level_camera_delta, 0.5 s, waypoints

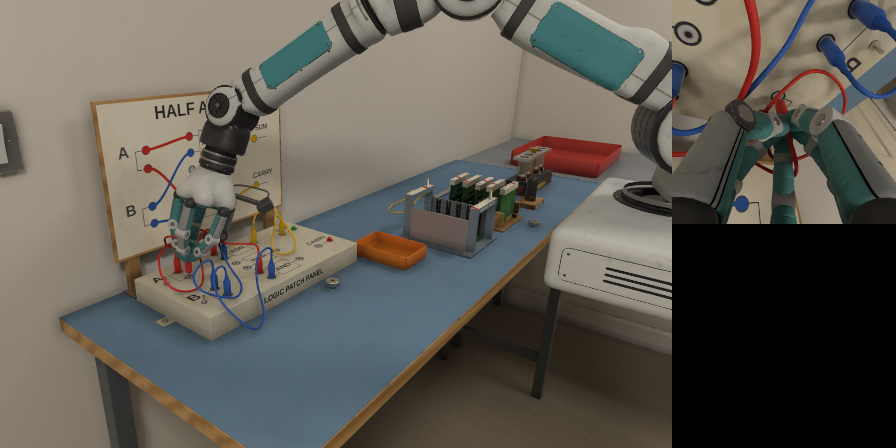R -244 352 796, -30 93 -19, -77 -36 -53, 3, tips 0 -5 140, 8 0 145, 7 10 148, -8 9 149, -9 -1 145. Base. Camera 440, 0 35 94, 100 -1 0

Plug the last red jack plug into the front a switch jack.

R501519501500500500497t500507496i486500491m492491493r506495493l515500491 B500500500
